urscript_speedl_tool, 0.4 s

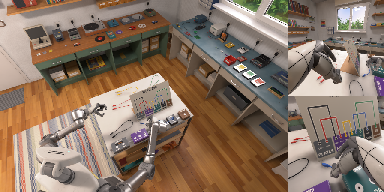R 6 1342 716, -61 78 12, 20 0 98, 7, tips 17 34 122, 18 67 123, 7 47 81, -11 44 71. L -353 1158 723, 71 70 2, -34 37 -87, 14, tips 16 -29 122, 18 -72 124, 7 -47 80, -11 -44 71. Base. Camera 1408, -1 79 61, 100 2 0

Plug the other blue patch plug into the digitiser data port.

speedl(in_tool([-0.015, 0.007, 0.024, 0.01, 0.00, 0.00]), a=5) # right
rq_move(236) # right
set_thumb([0.000, 0.000, 0.000]) # right
set_index([0.000, 0.000, 0.000]) # right
set_middle([0.000, 0.000, 0.000]) # right
set_ring([0.000, 0.000, 0.000]) # right
speedl(in_tool([0.000, 0.000, 0.000, 0.00, 0.00, 0.00]), a=5) # left
rq_move(220) # left
set_thumb([0.000, 0.000, 0.000]) # left
set_index([0.000, 0.000, 0.000]) # left
set_middle([0.000, 0.000, 0.000]) # left
set_ring([0.000, 0.000, 0.000]) # left
set_base([0.000, 0.000, 0.000])
